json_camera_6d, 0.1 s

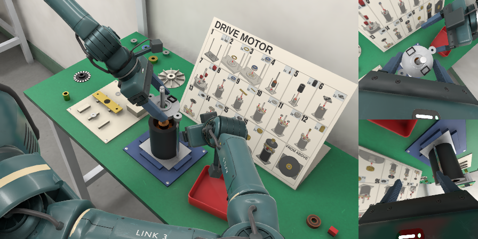R 56 30 897, -18 2 98, -96 20 -18, 90. L -40 -39 865, 58 58 58, -4 73 -69, 79. Base. Camera 1587, 0 -69 -73
{"right": {"position": [0.056, 0.030, 0.897], "rotation": [0.199, 0.980, 0.022, -0.962, 0.200, -0.184], "gripper": 0.090}, "left": {"position": [-0.040, -0.039, 0.865], "rotation": [0.813, -0.373, -0.446, -0.043, 0.727, -0.685], "gripper": 0.079}, "base": [0.000, 0.000, 0.000]}

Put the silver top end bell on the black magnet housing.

{"right": {"position": [0.056, 0.030, 0.896], "rotation": [0.199, 0.980, 0.022, -0.962, 0.200, -0.184], "gripper": 0.090}, "left": {"position": [-0.041, -0.036, 0.868], "rotation": [0.814, -0.374, -0.445, -0.041, 0.727, -0.685], "gripper": 0.069}, "base": [0.000, 0.000, 0.000]}
